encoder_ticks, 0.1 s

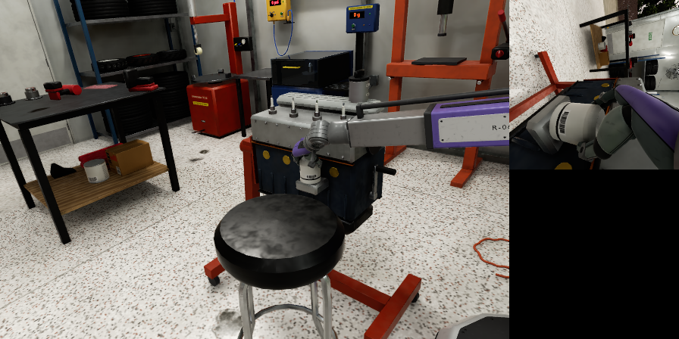R joints 54 80 179 -47 -49 13, 398 -679 795, -54 -34 -77, 53 -85 0, 67, tips 15 7 123, 24 88 123, 6 89 123, -8 29 64, -17 31 56. Torso joints 569. Camera 941 360 1300, -28 -87 -40, -94 34 -9
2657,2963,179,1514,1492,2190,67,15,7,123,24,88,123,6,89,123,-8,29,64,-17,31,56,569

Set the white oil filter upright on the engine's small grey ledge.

2632,2971,232,1451,1288,2375,51,17,45,114,22,65,122,6,68,120,-8,28,64,-17,31,57,569
